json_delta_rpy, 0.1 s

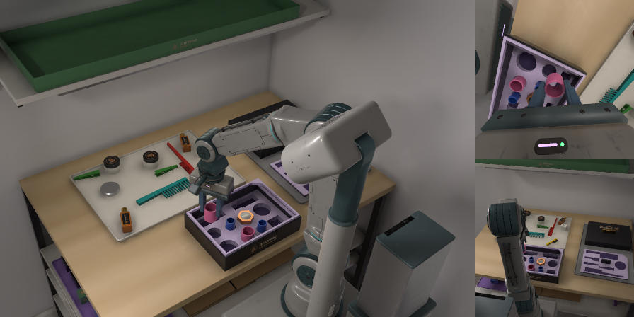R 378 102 103, 1 0 -100, 86 50 1, 36. Base. Camera -473 721 1145, 60 -49 -63, -61 -79 4

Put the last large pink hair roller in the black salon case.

{"arm": {"position": {"x": -3.4, "y": -0.8, "z": -10.7}, "grip": 0.00}}
